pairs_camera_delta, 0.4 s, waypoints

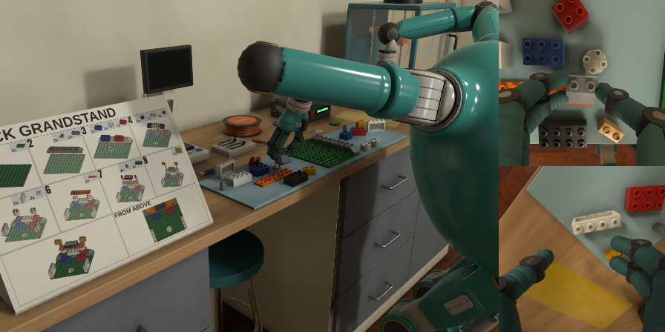R 456 -214 1597, 0 93 37, -100 3 -8, 57, tips 0 -38 146, 12 37 146, -12 36 147. L 90 -30 1247, -22 80 57, 72 -26 64, 25, tips 0 21 145, 12 -21 147, -12 -21 147. Base. Camera 494, 0 -93 -37

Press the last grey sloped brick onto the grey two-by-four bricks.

R: position x=+0 y=+0 z=+0 rotation rx=+0.0 ry=+0.2 rz=-0.5 grip=-1 thumb thumb_x=+0 thumb_y=+0 thumb_z=+0 index index_x=+0 index_y=+0 index_z=+0 middle middle_x=+0 middle_y=+0 middle_z=+0 | L: position x=+19 y=-24 z=+39 rotation rx=-0.1 ry=-29.4 rz=-12.2 grip=-14 thumb thumb_x=+0 thumb_y=-25 thumb_z=-11 index index_x=+0 index_y=+20 index_z=-8 middle middle_x=+0 middle_y=+21 middle_z=-8 | base forward=-1 left=+0 turn_left=+0.0
